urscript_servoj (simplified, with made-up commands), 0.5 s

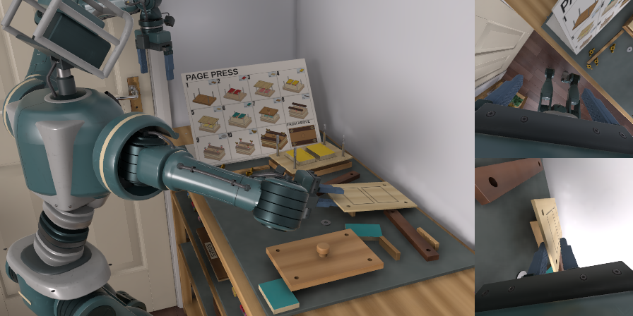R joints 75 79 -107 127 -11 -76 20, 477 -421 61, 84 -46 -28, 24 -14 96, 24. L joints 138 36 -106 99 -50 99 -120, 389 150 310, 0 0 -100, 0 -100 0, 110. Torso joints 364. Base. Camera -485 -1026 708, 64 63 -43, 69 -72 -4
right: servoj([1.3098, 1.3872, -1.8673, 2.2174, -0.1862, -1.3274, 0.3563])
right: rq_move(200)
left: servoj([2.4114, 0.6361, -1.8430, 1.7236, -0.8803, 1.7236, -2.0932])
left: rq_move(0)
set_torso([0.364])
set_base([0.000, 0.000, 0.0000])

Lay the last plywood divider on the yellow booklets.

right: servoj([1.3096, 1.3871, -1.8669, 2.2167, -0.1853, -1.3266, 0.3563])
right: rq_move(255)
left: servoj([2.4107, 0.6347, -1.8432, 1.7222, -0.8804, 1.7236, -2.0935])
set_base([0.000, 0.000, -0.0001])
